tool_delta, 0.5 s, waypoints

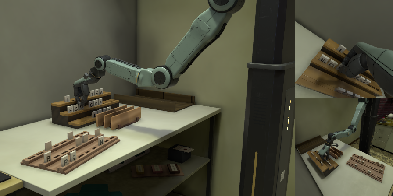R -339 372 1661, -8 99 7, -79 -11 61, 0, tips 20 45 148, 22 68 150, 8 53 78, -14 51 69. Base. Camera 477, 0 20 98, 100 -1 0

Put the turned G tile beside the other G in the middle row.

R500500506t500499500i500501500m500500500r500500500 B500500500
